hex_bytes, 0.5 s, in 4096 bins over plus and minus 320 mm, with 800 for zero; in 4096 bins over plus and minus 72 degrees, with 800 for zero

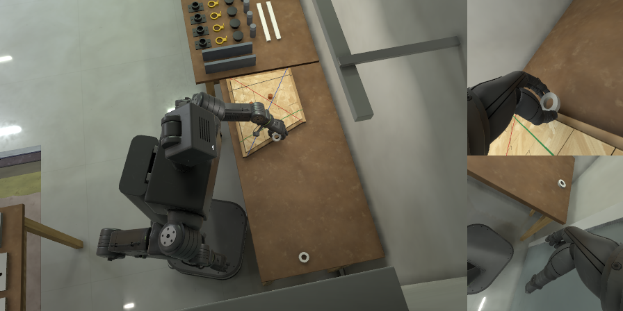R -120 1553 183, -32 95 5, 93 32 -15, 81, tips 13 -10 103, 18 89 104, 3 90 105, -11 90 102, -24 88 86. L 154 1575 730, 0 100 0, -99 0 16, 33, tips 13 -16 104, 20 -61 105, 5 -62 105, -9 -35 47, -18 -35 43. Base. Camera 1645, -2 93 38, 100 3 0

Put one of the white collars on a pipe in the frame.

8017FD8008008008000008008008008008008008008008008008008008008008006289357CE800800800C63800800800800800800800800800800800800800800800800800800
